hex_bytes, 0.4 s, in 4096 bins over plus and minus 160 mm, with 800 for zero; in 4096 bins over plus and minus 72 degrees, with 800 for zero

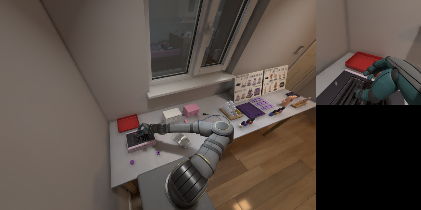R -132 687 415, -60 77 -22, -34 0 94, 33, tips 13 17 105, 20 62 106, 5 62 106. Base. Camera 818, 0 70 72, 100 0 0

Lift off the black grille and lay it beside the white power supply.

7237EE9178008008009B67FE8147FB8007E08008007ED800800800800
